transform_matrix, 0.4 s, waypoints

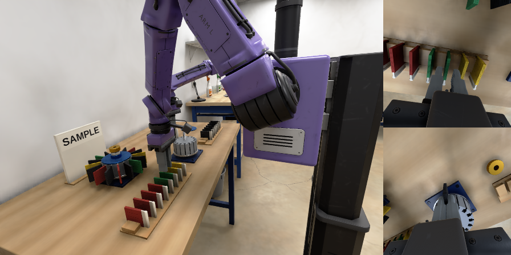R 530 -80 971, 0 0 -100, -25 -97 0, 5. L 383 181 933, 0 0 -100, 13 -99 0, 19. Base. Camera 13 627 1231, 48 -83 -29, -88 -48 -7
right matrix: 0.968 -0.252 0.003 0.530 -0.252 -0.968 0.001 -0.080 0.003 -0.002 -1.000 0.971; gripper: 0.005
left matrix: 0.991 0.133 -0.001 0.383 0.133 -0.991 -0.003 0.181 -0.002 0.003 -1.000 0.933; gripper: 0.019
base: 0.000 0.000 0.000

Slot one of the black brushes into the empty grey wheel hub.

right matrix: 0.968 -0.251 0.003 0.531 -0.251 -0.968 0.002 -0.080 0.003 -0.002 -1.000 0.956; gripper: 0.000
left matrix: 0.990 0.142 -0.001 0.383 0.142 -0.990 -0.004 0.181 -0.002 0.003 -1.000 0.911
